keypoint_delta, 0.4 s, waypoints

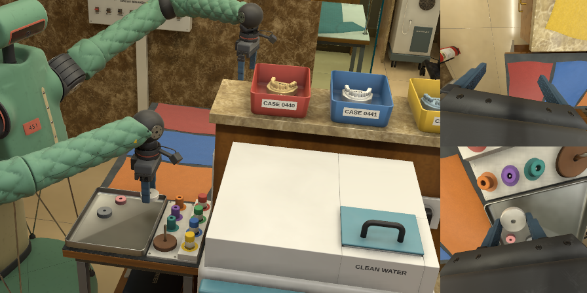R -160 926 1374, 0 100 0, -16 0 -99, 51. L 131 815 2022, 0 100 0, -39 0 -92, 110. Base. Camera 998, 2 49 87, 100 -4 0

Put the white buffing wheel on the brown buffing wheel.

R549468365499500495501500504 L500500500500500499500499499 B500500500
